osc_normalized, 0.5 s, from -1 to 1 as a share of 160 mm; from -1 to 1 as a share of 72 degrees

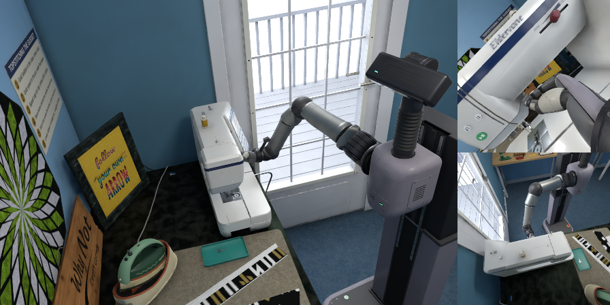R 423 -509 195, 75 65 15, 66 -76 0, 0, tips 12 35 104, 14 44 105, 5 37 58, -8 35 51. Base. Camera 837 703 1127, -26 -78 -57, -92 37 -10

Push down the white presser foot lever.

[0.061, 0.002, 0.017, -0.011, 0.007, 0.034, 1.00, 0.000, 0.000, 0.000, 0.000, 0.000, 0.000, 0.000, 0.000, 0.000, 0.000, 0.000, 0.000, 0.000, 0.000, 0.000]
